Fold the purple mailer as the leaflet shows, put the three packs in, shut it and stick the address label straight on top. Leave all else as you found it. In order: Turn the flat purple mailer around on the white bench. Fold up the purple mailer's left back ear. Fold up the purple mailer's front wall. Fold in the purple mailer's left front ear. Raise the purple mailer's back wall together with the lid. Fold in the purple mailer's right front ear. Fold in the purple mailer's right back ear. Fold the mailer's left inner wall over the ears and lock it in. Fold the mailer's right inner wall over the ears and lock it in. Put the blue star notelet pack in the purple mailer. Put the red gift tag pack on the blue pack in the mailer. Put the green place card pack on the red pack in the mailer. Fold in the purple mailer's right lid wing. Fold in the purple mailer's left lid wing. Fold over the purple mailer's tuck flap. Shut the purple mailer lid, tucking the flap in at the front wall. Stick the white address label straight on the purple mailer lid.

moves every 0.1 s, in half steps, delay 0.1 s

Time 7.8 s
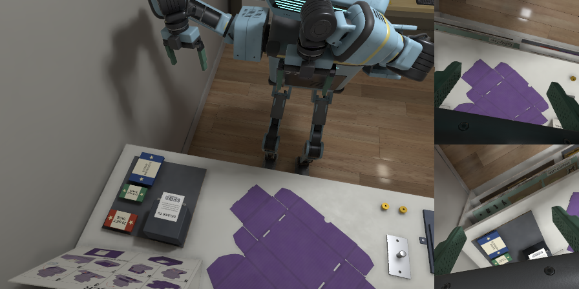C557 R460670439511598485587483453110e441653513 L543658396500600500597500475110e612640400

R454542482490528481500e477570508
R456548474489528479500e479572502
R463552465490526481500e480574493
R472556456491522480500e480578475
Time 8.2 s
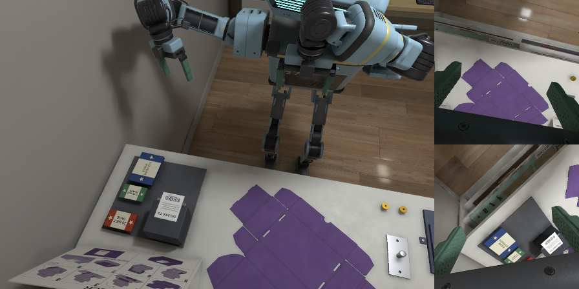C557 R450679435521594474572467438110e436667514 L543658396500600500597500475110e612639400

R482558446493520479500
R494558438494518480500e486570457
R505556429495516482500e489568447 Le500500500
R519552422499512485500e492560434
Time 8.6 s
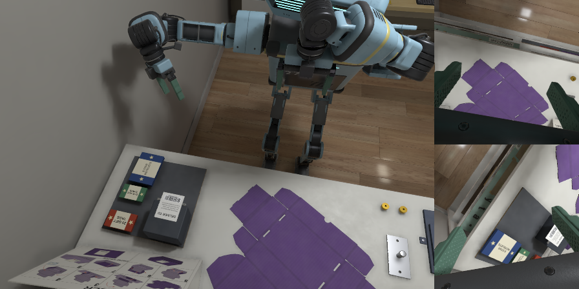C557 R446691423530589465555454431110e432684508 L543658396500600500597500475110e612639400

R534544411498508488500e497550422
R544538408500506491500e501538418
R554532405499504494500e506528418
R563522407e511518410
